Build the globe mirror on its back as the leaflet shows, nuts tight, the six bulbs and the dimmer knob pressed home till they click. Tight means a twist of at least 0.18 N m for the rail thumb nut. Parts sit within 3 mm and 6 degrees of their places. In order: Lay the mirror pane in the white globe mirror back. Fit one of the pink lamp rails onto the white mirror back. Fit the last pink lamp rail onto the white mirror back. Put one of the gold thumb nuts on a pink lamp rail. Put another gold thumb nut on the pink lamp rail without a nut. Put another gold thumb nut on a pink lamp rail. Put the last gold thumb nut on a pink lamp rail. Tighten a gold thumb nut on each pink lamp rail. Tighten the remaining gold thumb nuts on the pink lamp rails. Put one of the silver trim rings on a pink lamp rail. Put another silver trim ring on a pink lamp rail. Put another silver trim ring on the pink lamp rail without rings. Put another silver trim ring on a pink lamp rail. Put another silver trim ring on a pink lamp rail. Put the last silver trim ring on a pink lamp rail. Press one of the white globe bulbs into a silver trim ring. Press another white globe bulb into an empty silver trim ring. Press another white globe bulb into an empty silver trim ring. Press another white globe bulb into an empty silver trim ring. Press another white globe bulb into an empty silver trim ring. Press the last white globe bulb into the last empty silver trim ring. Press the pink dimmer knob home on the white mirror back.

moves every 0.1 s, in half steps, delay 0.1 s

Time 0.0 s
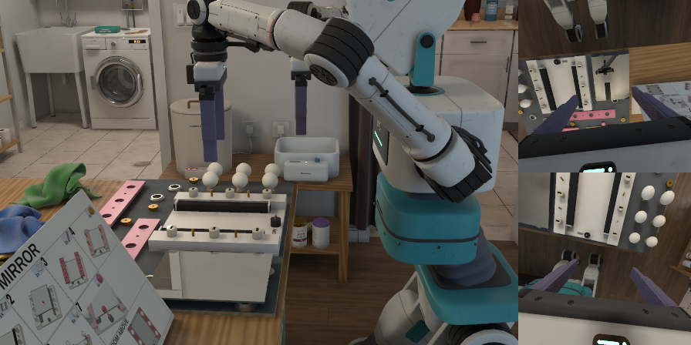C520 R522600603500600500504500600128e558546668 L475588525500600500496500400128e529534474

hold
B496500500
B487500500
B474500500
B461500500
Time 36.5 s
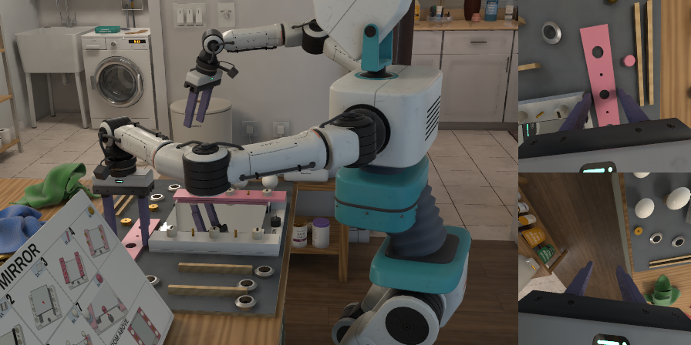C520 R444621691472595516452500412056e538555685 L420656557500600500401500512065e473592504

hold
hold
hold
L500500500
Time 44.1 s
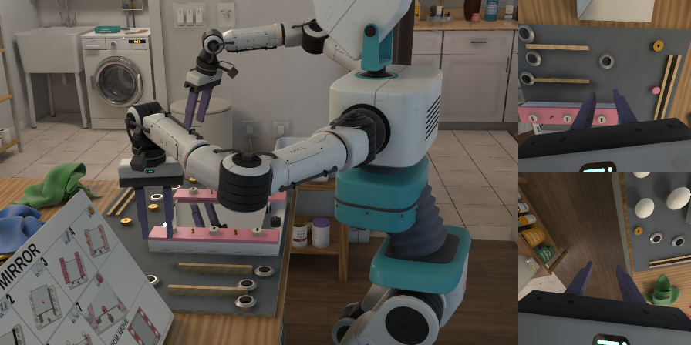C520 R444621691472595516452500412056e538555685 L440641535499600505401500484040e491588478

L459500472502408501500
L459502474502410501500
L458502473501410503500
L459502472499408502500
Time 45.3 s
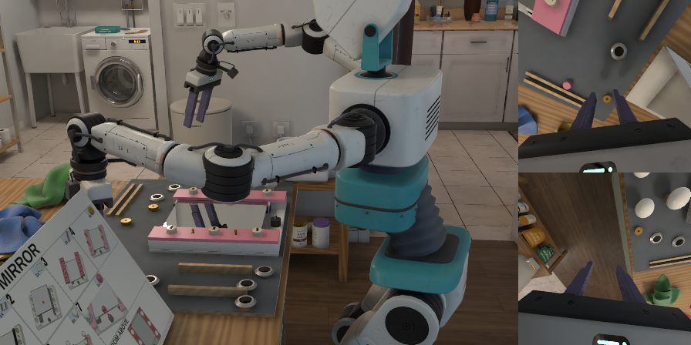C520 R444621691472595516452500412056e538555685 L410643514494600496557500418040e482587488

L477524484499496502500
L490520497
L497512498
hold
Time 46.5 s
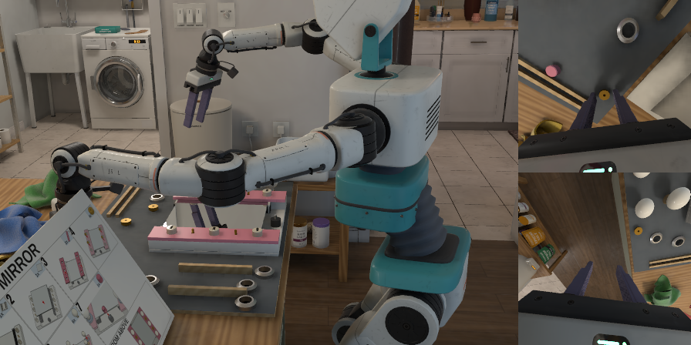C520 R444621691472595516452500412056e538555685 L404657509493600494563500422040e480591491

L500506500
L500502500
L500500500500500500480
hold
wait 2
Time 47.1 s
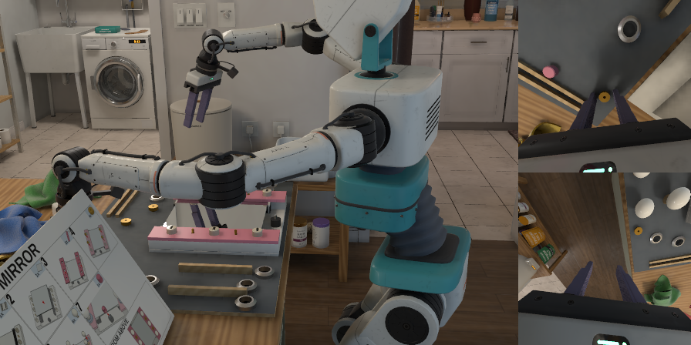C520 R444621691472595516452500412056e538555685 L404658509493600495563500422040e480592491

hold
hold
L500498500500500500494
L500488500
L503478502
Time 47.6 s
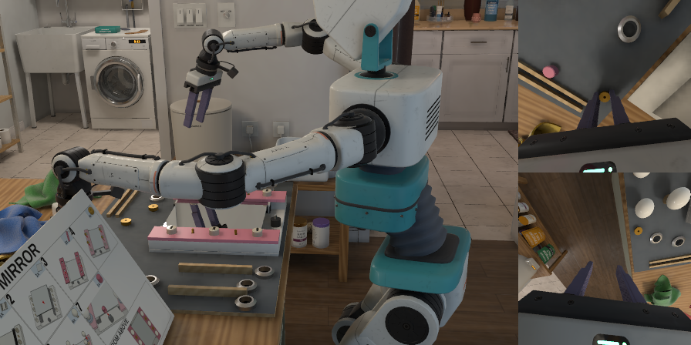C520 R444621691472595516452500412056e538555685 L404658509493600495563500422024e480592491

L517474510
L535474520e518484473
L559476534
L579478543
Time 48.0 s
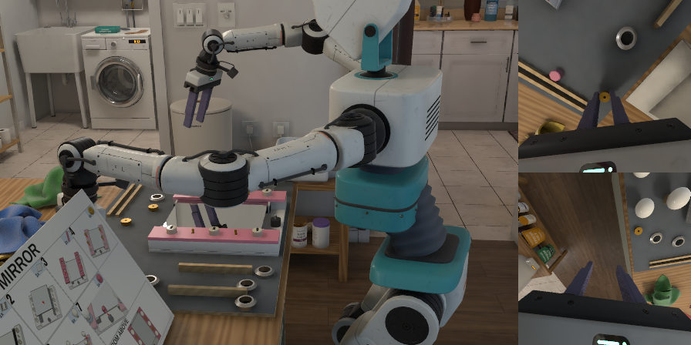C520 R444621691472595516452500412056e538555685 L408653512492600494563500422024e483590488

L588480548
L589480549
L591480550
L591480550
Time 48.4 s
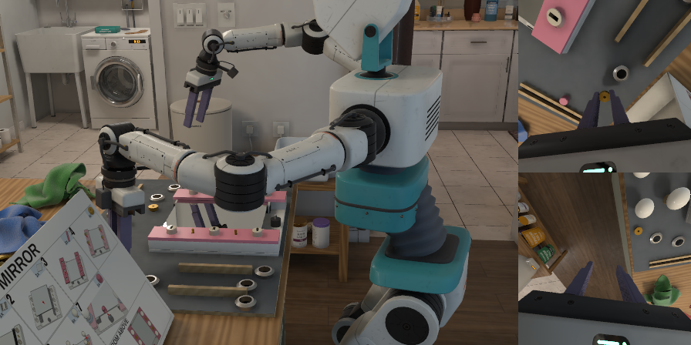C520 R444621691472595516452500412056e538555685 L426648522492600494563501422023e490589480

L589482549
L589482549
L588480551
L590480552
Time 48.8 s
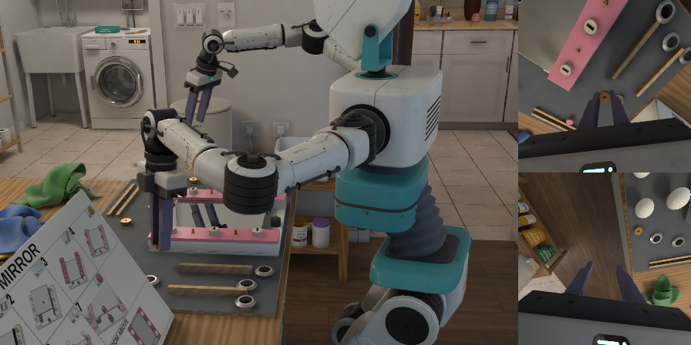C520 R444621691472595516452500412056e538555685 L445644533492600494563501422023e494588476

L590480552
L588482551e488490514
L588482551e480488519
L587486550e473490526
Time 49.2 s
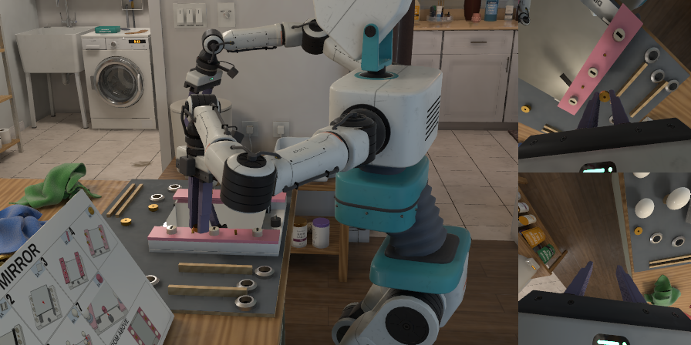C520 R444621691472595516452500412056e538555685 L465640544492600494563501422023e492587477

L573502542
L554516531
L531524518
L511524509
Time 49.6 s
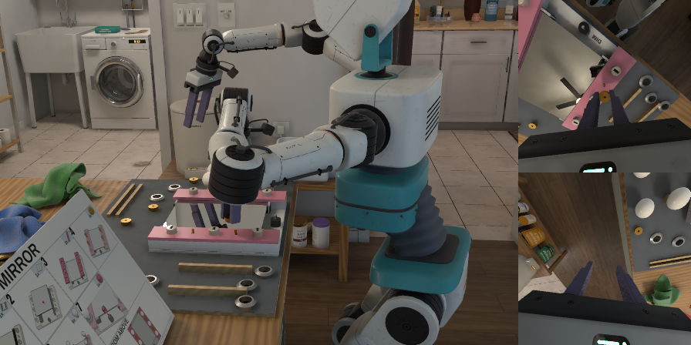C520 R444621691472595516452500412056e538555685 L481640553492600494563500422023e487586483

L501518503
L499510502
hold
hold
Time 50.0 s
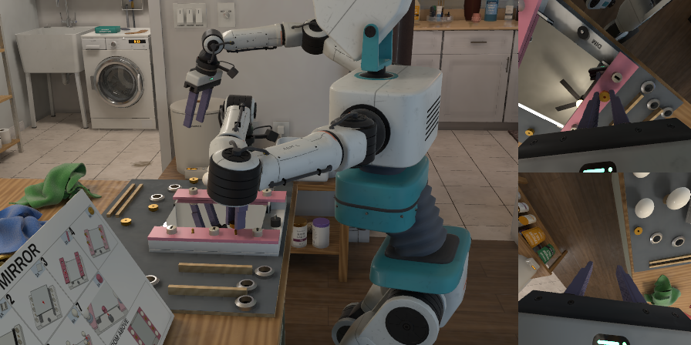C520 R444621691472595516452500412056e538555685 L482644554493600495563500422023e487587483

hold
L500502500
L498506499
L498510499
L500512500
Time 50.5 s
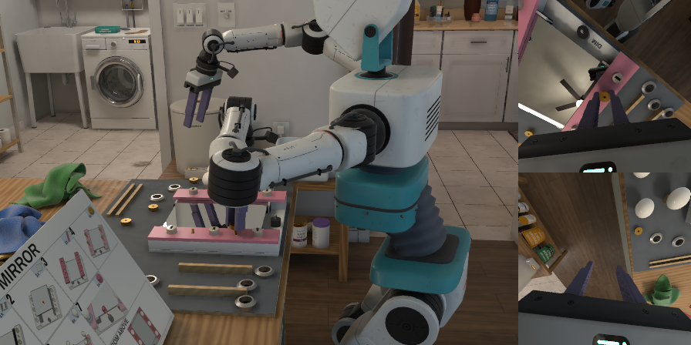C520 R444621691472595516452500412056e538555685 L482645554493600495563500422023e487587483

L500512500
L500510500500502500500
L498506499500516500500
L498502499500530500500
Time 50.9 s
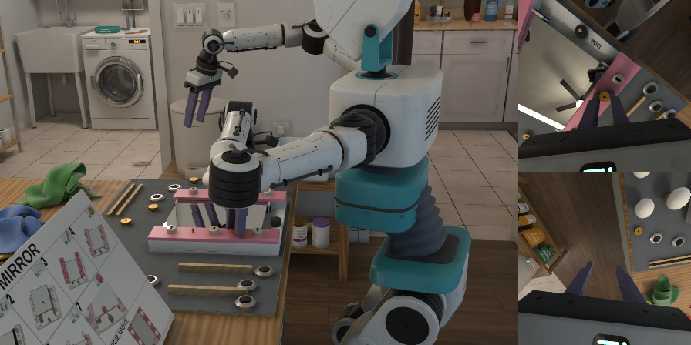C520 R444621691472595516452500412056e538555685 L482647554493600495561500421023e487588483

L498502499500536500500
L498502499500536500500
L498502499500536500500
L498502499500536500500
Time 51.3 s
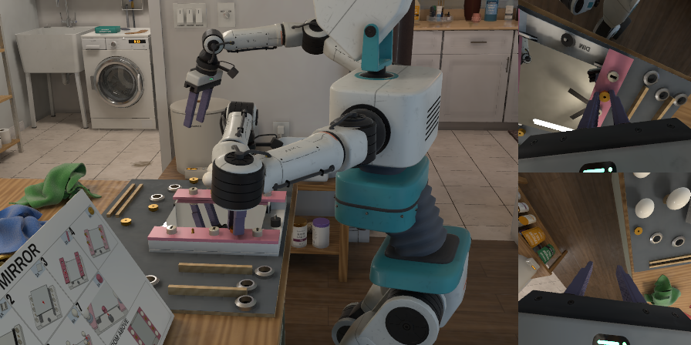C520 R444621691472595516452500412056e538555685 L482647554492600497539500408023e488588481

L497502501500538500500
L497502501500538500500
L497502501500536500500
L497502501500536500500
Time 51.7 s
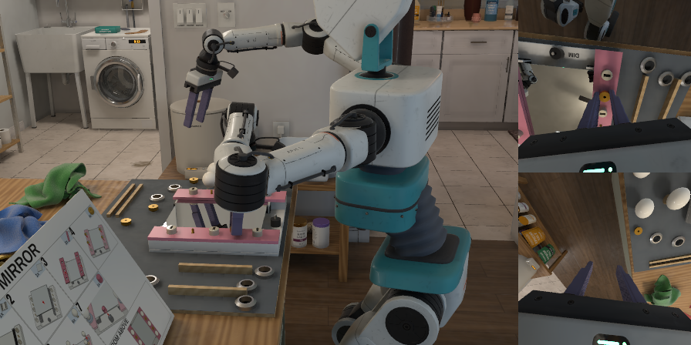C520 R444621691472595516452500412056e538555685 L482647554491600499512500401023e490588480

L499502502500538500500
L499502502500538500500
L499502502500538500500
L499502502500538500500
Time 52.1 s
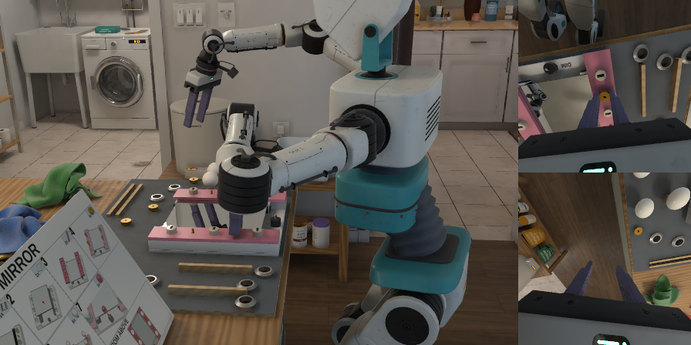C520 R444621691472595516452500412056e538555685 L482647554491600501484500401023e491589479

L499502502500536500500
L499502502500536500500
L499502502500538500500
L499502502500538500500e508496491
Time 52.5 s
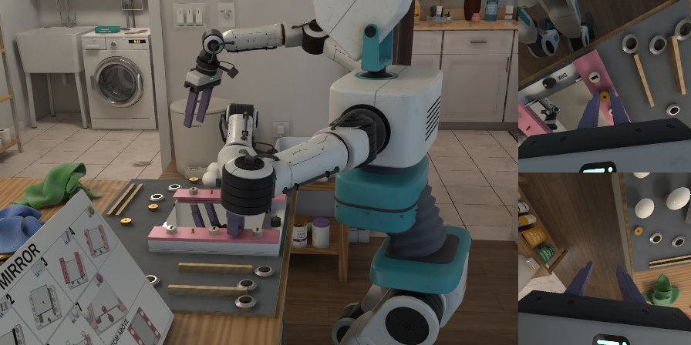C520 R444621691472595516452500412056e538555685 L482647554492600503457500410023e492589477

L499502502500538500500
L499502502500536500500
L499502502500536500500
L499502502500538500500
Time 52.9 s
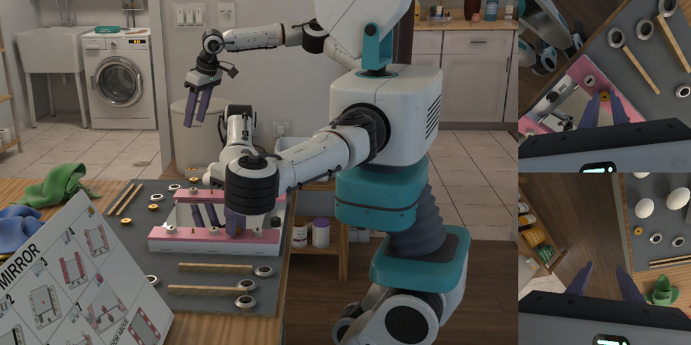C520 R444621691472595516452500412056e538555685 L482647554493600505434500425023e494588476

L499502502500538500500
L499502502500536500500
L499502502500536500500
L499502502500536500500
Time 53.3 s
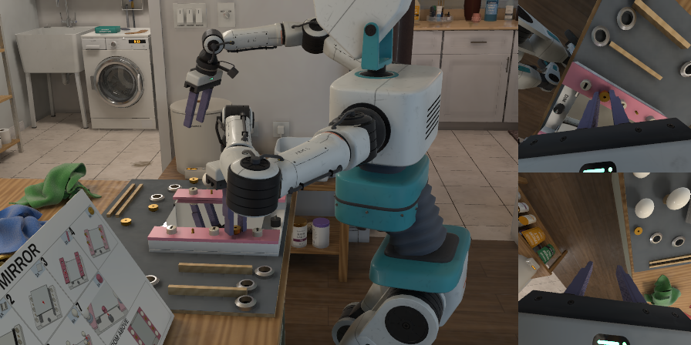C520 R444621691472595516452500412056e538555685 L482647554495600507416500446023e495588475

L499502502500536500500
L499502502500538500500
L499502502500538500500
L499502502500534500500
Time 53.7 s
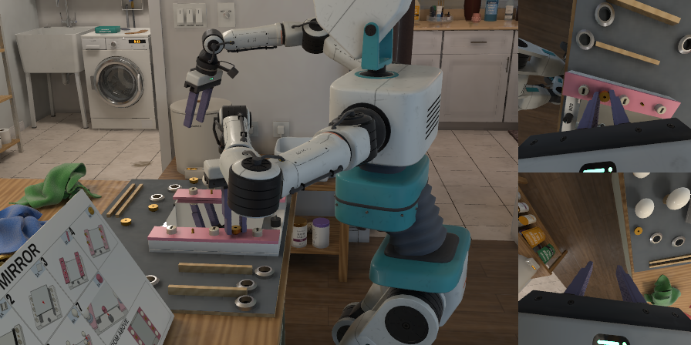C520 R444621691472595516452500412056e538555685 L482647554497600508404500472023e495588475

L499502502500520500500
hold
hold
L500500500
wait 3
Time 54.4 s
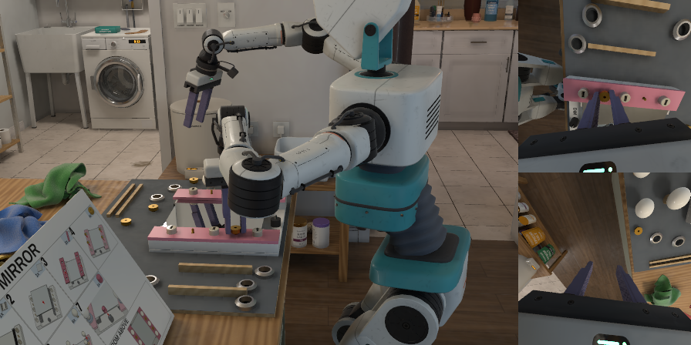C520 R444621691472595516452500412056e538555685 L482647554498600508401499484023e496589475

L500500500500500500515
hold
hold
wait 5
L499488502
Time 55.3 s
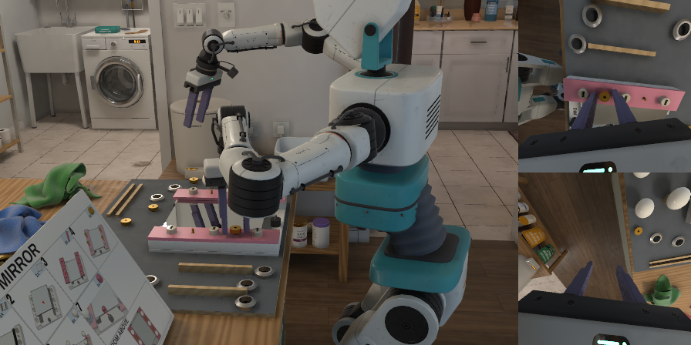C520 R444621691472595516452500412056e538555685 L482647554498600508401500484038e496589474

L498474503
L488466514
L473466526
L454478547
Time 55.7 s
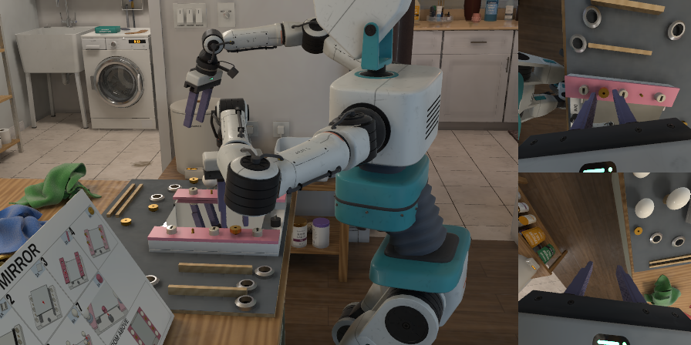C520 R444621691472595516452500412056e538555685 L481642555498600508401499484038e494588476

L435492564498502499500
L427502571497502498500
L428506574496500500500
L429506572e452496583
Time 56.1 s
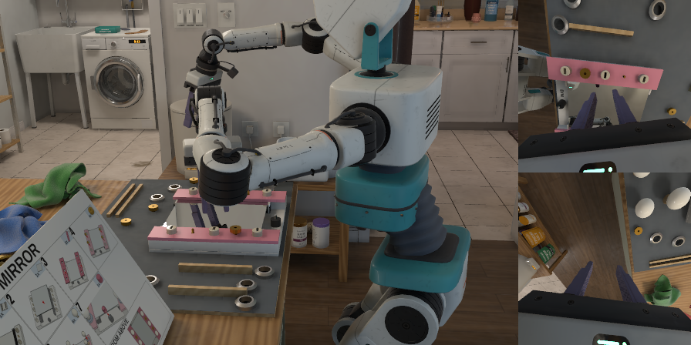C520 R444621691472595516452500412056e538555685 L468639568500600507401501485038e481589491

L426506573496500502500
L424506572496500502500
L424506572497500501500
L424504572497500501500
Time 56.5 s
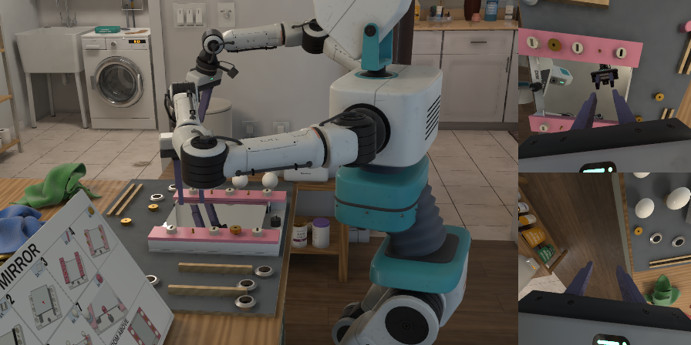C520 R444621691472595516452500412056e538555685 L452641584500600503401501485038e471589510

L426506573496500502500
L425506574
L426508573499500502500
L434514563
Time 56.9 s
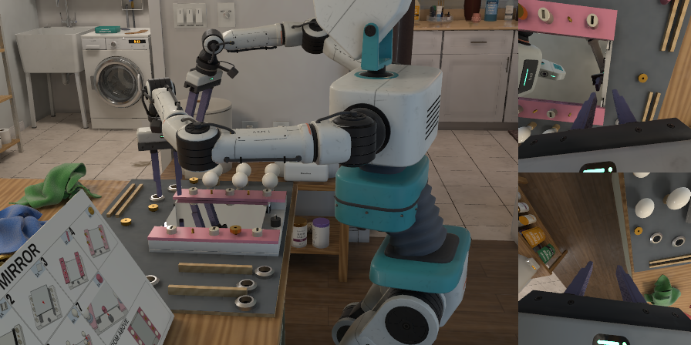C520 R444621691472595516452500412056e538555685 L436642600501600500401501485038e467588532

L445518551
L463522532
L480522514
L492518502
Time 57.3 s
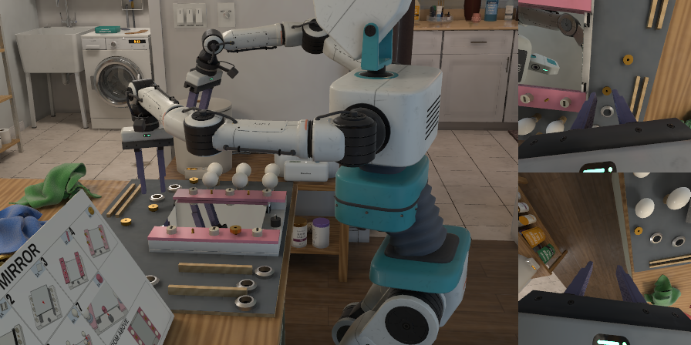C520 R444621691472595516452500412056e538555685 L425646611501600500401501485038e469587551

L497510501501500503500e499498495
L498506499
L500502500
hold
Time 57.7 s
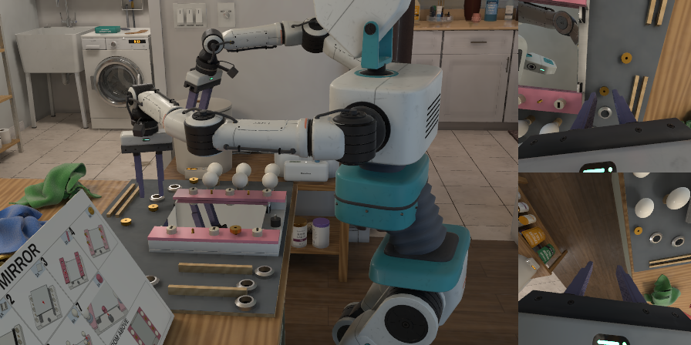C520 R444621691472595516452500412056e538554685 L424648611500600500401500485038e469588551

hold
L500512500
L500526500
L501540498
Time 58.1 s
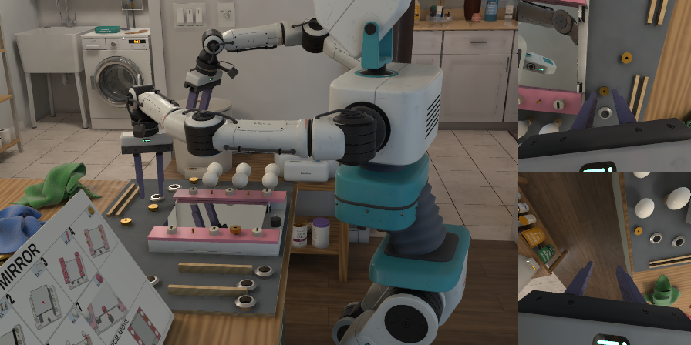C520 R444621691472595516452500412056e538554685 L424649611500600500401500485038e469588551

L503542499
L502532501
L500518500500500500482
hold
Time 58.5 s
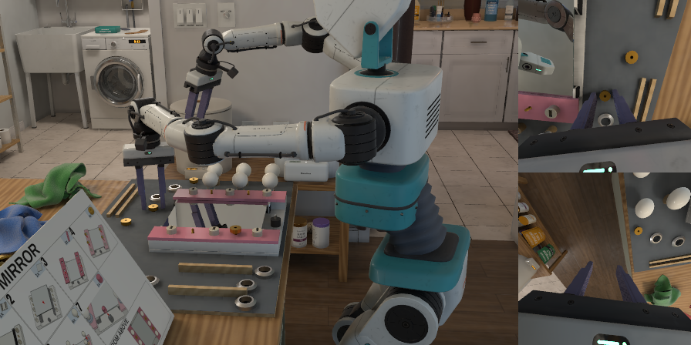C520 R444621691472595516452500412056e538554685 L424657611500600500401500484038e469593550

hold
hold
L500500500
L500500500500500500493
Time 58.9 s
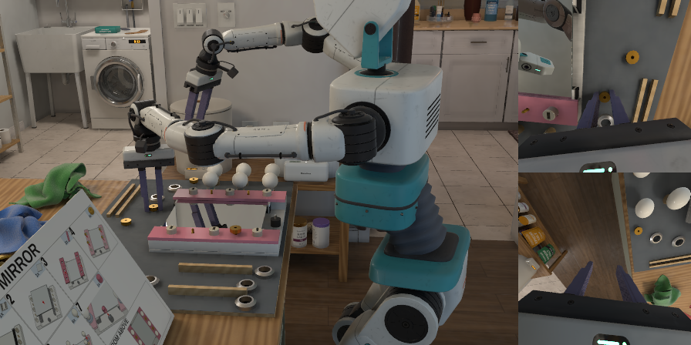C520 R444621691472595516452500412056e538554685 L424658611500600500401500485024e469593550

L500498500
L500484500
L502466501
L507442500
L518424501500494500500
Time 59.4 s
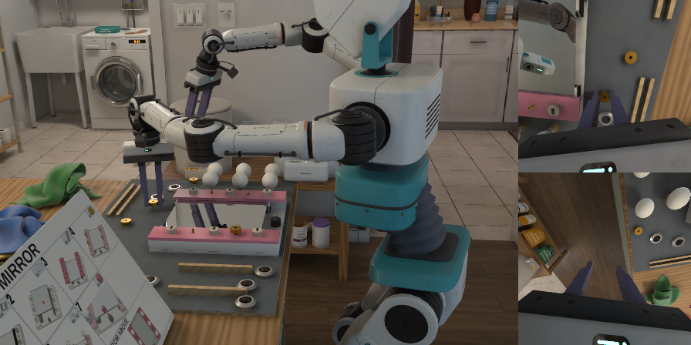C520 R444621691472595516452500412056e538554685 L425653611500600500401500484024e469592550

Re501500498 L537432503500470500500e497468485
L556456507498444499500e497480482
L563478506498424499500e497494482
L561490507501412498500e497504482
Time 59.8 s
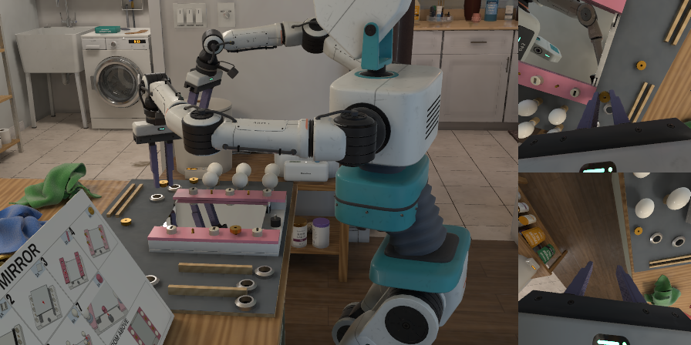C520 R444621691472595516452500412056e538554685 L434641612499600500410499456024e468586547

L562494505501408498500e497506485
L562496505501408498500e498506487
L561496507501408498500e499504490
L563496506501412498500
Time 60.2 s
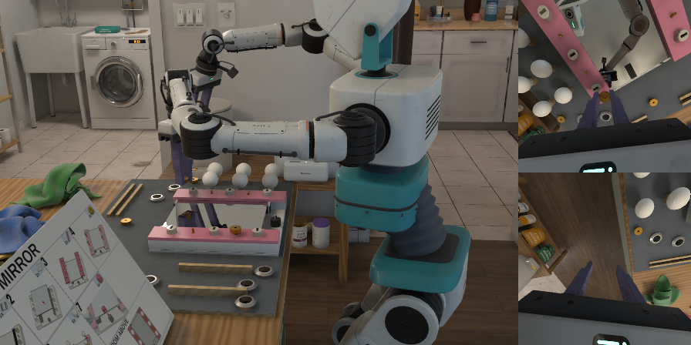C520 R444621691472595516452500412056e538555685 L447639614499600500459500409024e467587543

L569502508499434497500
L572510507499456497500
L552518507501478498500
L524524502
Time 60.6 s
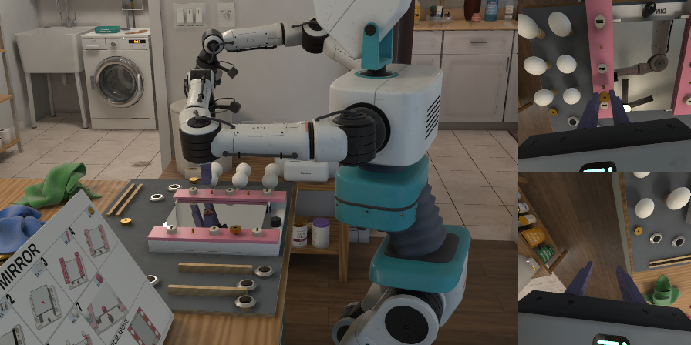C520 R444621691472595516452500412056e538554685 L462641615500600500501500400024e467588542

L506520501
L502512501
hold
hold
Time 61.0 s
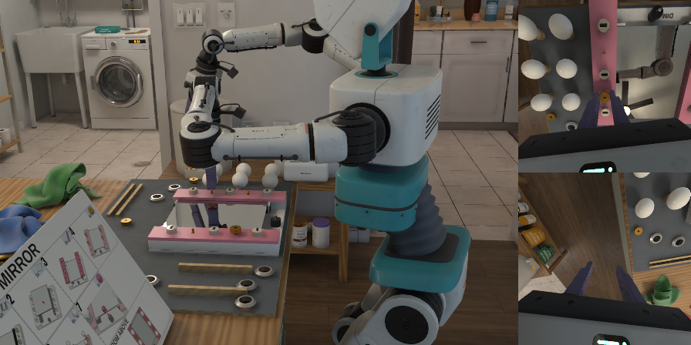C520 R444621691472595516452500412056e538554685 L464644616500600500502500400024e467591542

hold
L498502499
L498506499
L498510499
L500512500
L500512500
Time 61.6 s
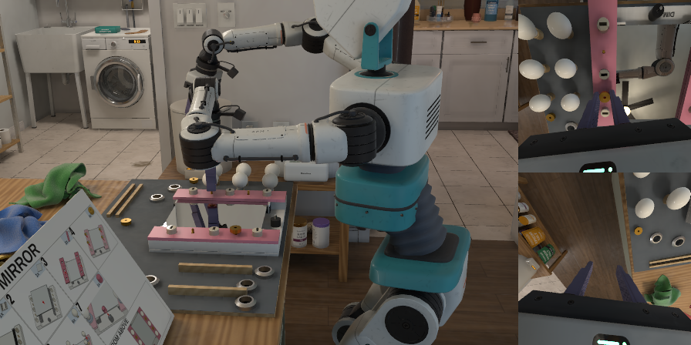C520 R444621691472595516452500412056e538554685 L464645615500600500502500400024e467592541

L500512500499506502500
L500506500500544500500
L500502500500584500500e499492497
L500502500500602500500
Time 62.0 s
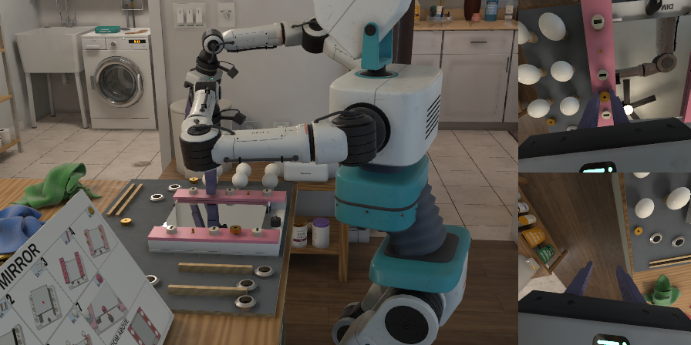C520 R444621691472595516452500412056e538554685 L463647615500600500488500401023e467593541

L500502500500606500500
L498502499500606500500
L498502499500606500500
L498502499499606502500e500496500
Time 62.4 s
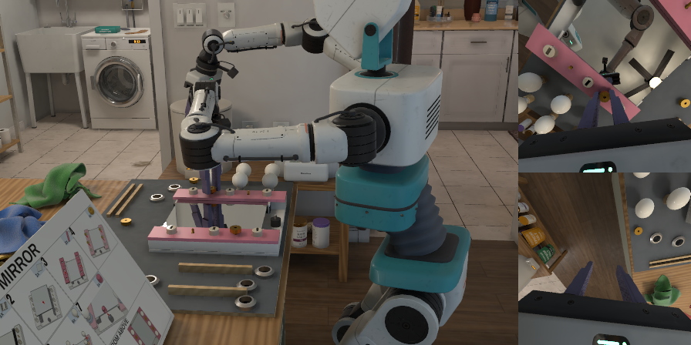C520 R444621691472595516452500412056e538554685 L463647615500600500421500439023e467592541

L498502499499606502500
L498502499500606500500
L498502499500606500500
L497502501499608502500e500494500
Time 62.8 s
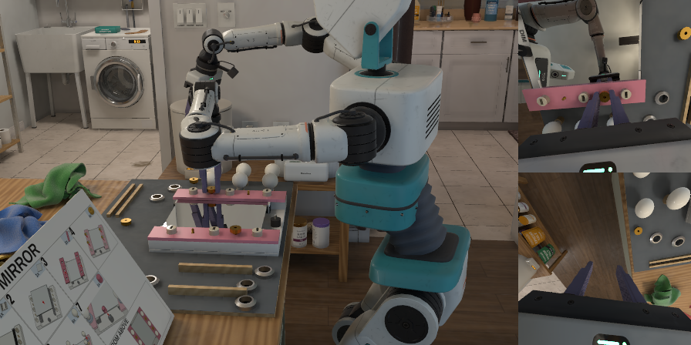C520 R444621691472595516452500412056e538554685 L463647615500600500401500514023e467591541

L497502501499608502500
L497502501500606500500
L497502501500606500500
L497502501500606500500e499492497
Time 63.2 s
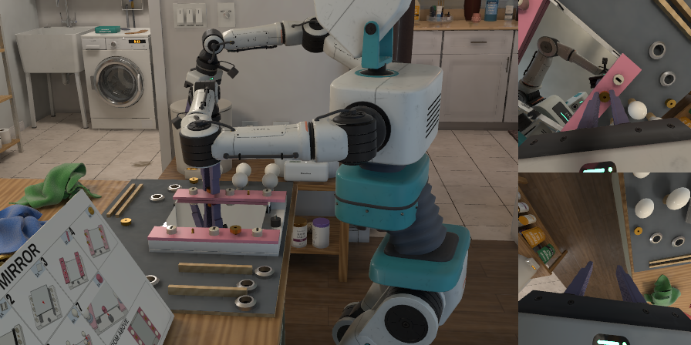C520 R444621691472595516452500412056e538554685 L463648615500600500442500582023e467591541

L497502501502606501500
L497502501502606501500
L499502502500606500500
L499502502500606500500
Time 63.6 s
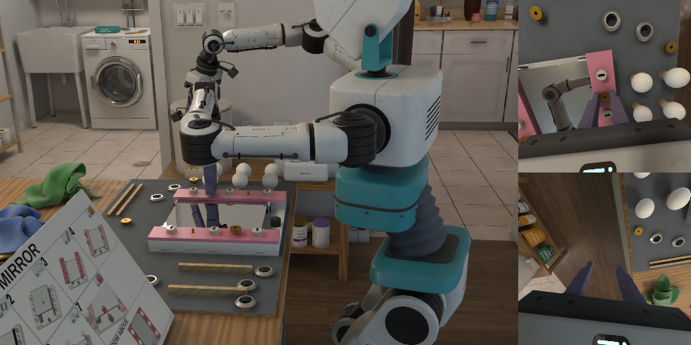C520 R444621691472595516452500412056e538555685 L463648615500600500519500598023e467590541

L499502502502606501500e499494497
L499502502502606501500
L499502502500598500500
L499502502500562500500
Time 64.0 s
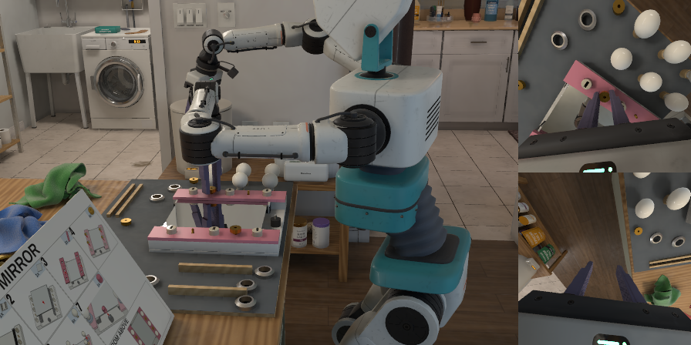C520 R444621691472595516452500412056e538555685 L463648616500600500584500554023e467589541

hold
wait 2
L499502502500500500515
hold
hold
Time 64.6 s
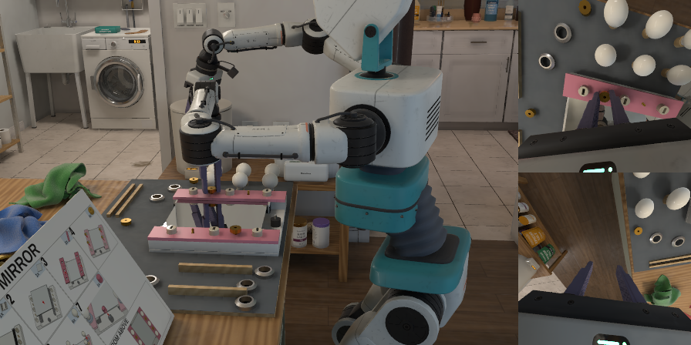C520 R444621691472595516452500412056e538555685 L463648616500600500596500529023e467589541

hold
hold
hold
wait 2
L500486500
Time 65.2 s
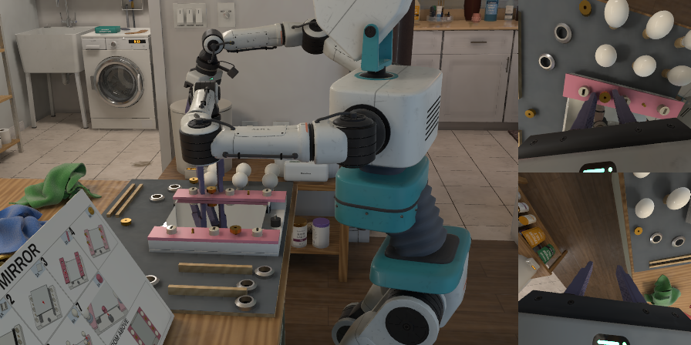C520 R444621691472595516452500412056e538555685 L463648616500600500596500529038e467589541

L498472499
L485462494500494500500
L468464484500484500500
L451478477500458500500
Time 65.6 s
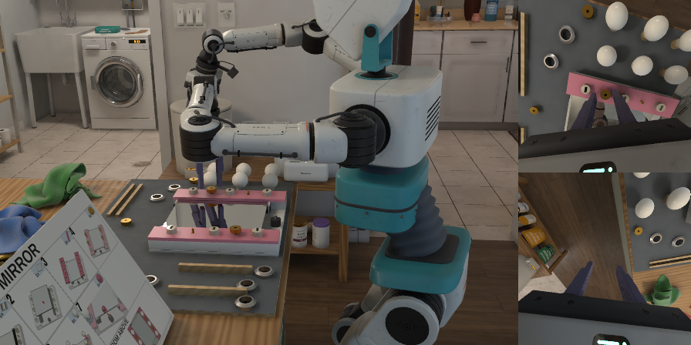C520 R444621691472595516452500412056e538555685 L462643615500600500595500531038e467587541

L439492470500434500500e499490478
L437500469500420500500e500490477
L441504471500414500500
L444506473499412502500
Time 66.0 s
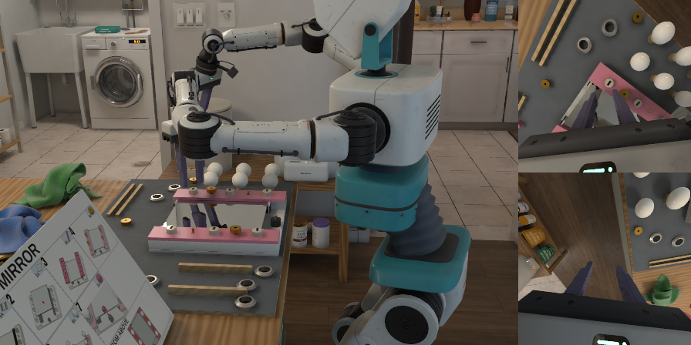C520 R444621691472595516452500412056e538554685 L450640609500600500572500569038e467585537

L443504474499412502500
L443504472500412500500
L443504472500412500500
L443506472499414502500
